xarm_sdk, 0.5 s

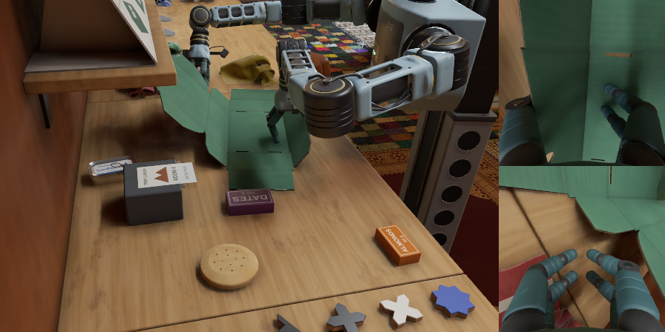R 600 -214 832, 0 58 -82, 8 82 57, 12, tips 19 -14 131, 19 14 131, -19 14 131, -19 -14 131. L 340 50 820, -6 0 -100, 100 3 -6, 60, tips 19 38 131, 19 -38 131, -19 -39 131, -19 37 131. Base. Camera 486 1124 1396, -3 -85 -53, -100 2 3
right.set_servo_cartesian([599.7, -213.7, 832.3, 144.9, -2.6, 176.3])
right.set_gripper_position(94)
right.move_thumb(18.7, -14.1, 130.9)
right.move_index(18.6, 14.4, 130.8)
right.move_middle(-18.6, 14.0, 130.7)
right.move_ring(-18.6, -14.0, 130.8)
left.set_servo_cartesian([339.7, 49.6, 819.6, -176.3, 0.1, 92.0])
left.set_gripper_position(454)
left.move_thumb(18.6, 38.0, 130.9)
left.move_index(18.6, -37.9, 131.1)
left.move_middle(-18.6, -38.8, 131.3)
left.move_ring(-18.6, 37.4, 130.9)
base.move(0.0, 0.0, 0.0)

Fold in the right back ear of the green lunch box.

right.set_servo_cartesian([565.0, -197.7, 836.7, 138.7, -0.5, 179.4])
right.set_gripper_position(96)
right.move_thumb(18.7, -14.3, 130.9)
right.move_index(18.6, 15.0, 130.7)
right.move_middle(-18.6, 14.4, 130.8)
right.move_ring(-18.6, -14.4, 130.9)
left.set_servo_cartesian([339.3, 50.2, 813.2, -175.2, 0.0, 92.1])
left.set_gripper_position(457)
left.move_thumb(18.0, 38.0, 131.3)
left.move_index(18.6, -38.4, 131.2)
left.move_middle(-18.6, -36.9, 130.4)
left.move_ring(-18.6, 39.2, 132.0)
base.move(0.2, 0.1, 0.0)
